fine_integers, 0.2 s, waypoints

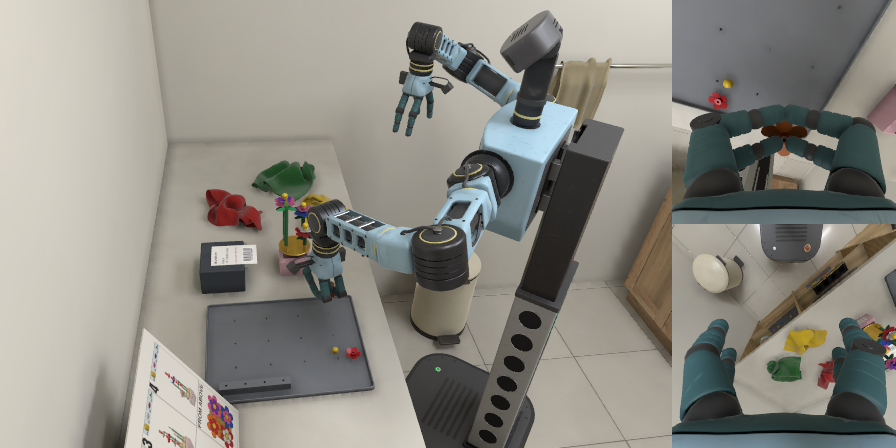R 344 -51 1189, 0 0 -100, 0 100 0, 112, tips 19 -66 131, 19 66 131, -19 66 131, -19 -66 131. L 313 422 937, 0 0 -100, 87 -49 0, 0, tips 19 6 108, 19 -6 108, -19 -9 108, -19 9 108. Base. Camera -180 1256 1855, 40 -70 -59, -85 -53 6
34444,-5093,118920,-1,-31400,34,11170,1857,-6584,13116,1857,6569,13122,-1857,6569,13122,-1857,-6569,13122,31288,42212,93723,-27107,-15829,-54,0,1853,611,10756,1857,-581,10752,-1857,-851,10831,-1857,917,10792,0,0,0

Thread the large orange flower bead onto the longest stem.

34479,-5070,118909,0,-31407,15,11170,1857,-6583,13117,1857,6567,13123,-1857,6567,13123,-1857,-6567,13123,35316,40405,98921,-26127,-17495,81,57,1853,378,10617,1857,-86,10447,-1857,-316,10409,-1857,464,10505,1,2,0
